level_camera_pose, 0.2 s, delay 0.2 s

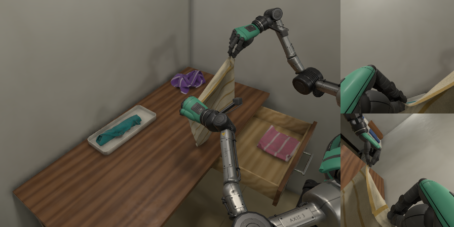R 249 516 1036, -47 88 -1, -72 -39 -58, 0, tips 13 44 124, 23 45 124, 6 53 126, -10 43 56, -22 42 51. L 50 622 803, -19 73 65, 67 58 -46, 0, tips 14 -43 125, 23 -50 126, 6 -48 125, -10 -43 56, -22 -42 51. Base. Camera 1708, -2 62 78, 100 4 0
R562629509453588499428461442000t500500500i500500500m500500500r500500500l500500500 L513656451481573565567558454000t500500500i500500500m500500500r500500500l500500500 B500500500

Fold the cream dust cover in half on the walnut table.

R560635508453588507425465443000t506528486i497491495m499485491 L510643444466576555559563449000t504470485i496516493m499513492l501501501
